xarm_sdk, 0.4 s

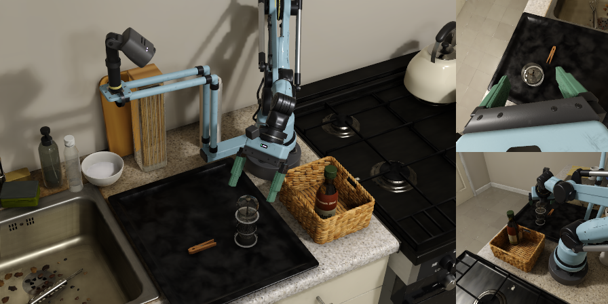R 221 -197 161, 32 -53 -78, -86 -52 0, 94. Camera 1357 -904 1383, -67 38 -64, 47 88 2
arm.set_servo_cartesian([221.1, -197.2, 161.0, -180.0, -38.3, -59.0])
arm.set_gripper_position(846)

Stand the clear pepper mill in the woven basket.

arm.set_servo_cartesian([230.0, -212.0, 104.7, -179.9, -38.3, -59.0])
